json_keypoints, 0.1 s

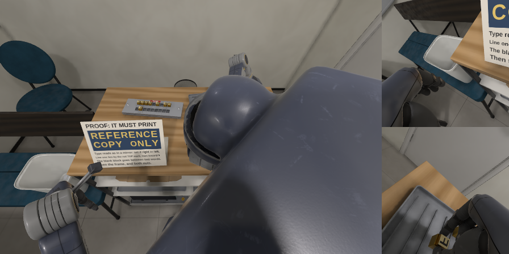R 89 -787 53, 0 0 -100, -81 -58 0, 6, tips 15 31 125, 16 61 126, 7 44 68, -10 41 60, -21 40 55. L 428 3 97, 0 0 -100, -100 0 0, 96, tips 15 12 123, 21 -106 124, 4 -106 125, -13 -107 122, -28 -104 102. Base. Head -62 54. Camera 66 -68 638, 27 -52 -81, -88 -47 0
{"right": {"points": [89.9, -786.8, 173.4, 99.9, -779.6, 53.4, 79.1, -794.5, 53.5], "thumb": [14.8, 31.5, 124.8], "index": [15.7, 60.6, 125.6], "middle": [6.5, 43.6, 67.9], "ring": [-9.6, 40.9, 60.2], "little": [-21.3, 40.2, 54.6]}, "left": {"points": [428.7, 3.0, 217.0, 370.4, 3.2, 97.2, 486.4, 3.2, 96.9], "thumb": [15.0, 12.0, 123.1], "index": [21.1, -105.7, 124.2], "middle": [4.0, -106.2, 125.3], "ring": [-12.6, -106.9, 121.5], "little": [-28.2, -104.4, 102.2]}, "base": [0.0, 0.0, 0.000], "head": [-1.083, 0.943]}

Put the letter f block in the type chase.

{"right": {"points": [107.6, -778.9, 185.4, 114.7, -772.6, 65.4, 99.5, -785.6, 65.5], "thumb": [15.1, 37.4, 123.5], "index": [16.5, 54.7, 124.0], "middle": [6.5, 43.6, 67.7], "ring": [-9.7, 41.1, 59.9], "little": [-21.0, 40.2, 54.6]}, "left": {"points": [428.8, 3.3, 217.0, 370.4, 3.4, 97.3, 486.4, 3.4, 96.8]}, "base": [0.2, 0.1, 0.000], "head": [-1.081, 0.942]}
